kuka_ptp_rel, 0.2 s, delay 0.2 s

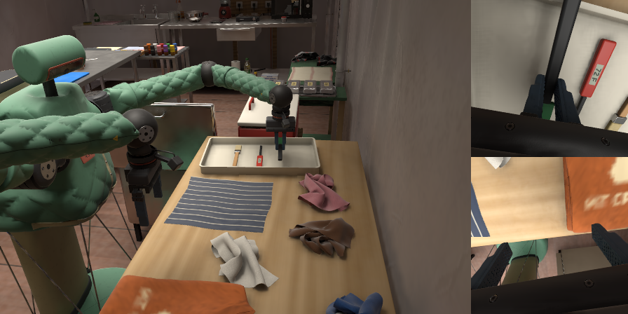R joints 1 117 12 133 119 -80 43, 497 -406 217, 0 0 -100, 0 -100 0, 110. L joints 97 44 -93 97 -85 91 -38, 821 219 80, 0 0 -100, -100 2 0, 15. Torso joints 508. Base. Camera 800 -1164 746, -10 88 -46, 99 9 -4

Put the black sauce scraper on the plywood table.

R: PTP_REL {A1 0.13, A2 0.16, A3 0.24, A4 -0.17, A5 0.37, A6 -0.24, A7 -0.10}
L: PTP_REL {A1 1.11, A2 -2.70, A3 -0.53, A4 2.03, A5 0.80, A6 -0.81, A7 4.04}
L: GRIP(9.6)
SET_torso({t1 -3.6})
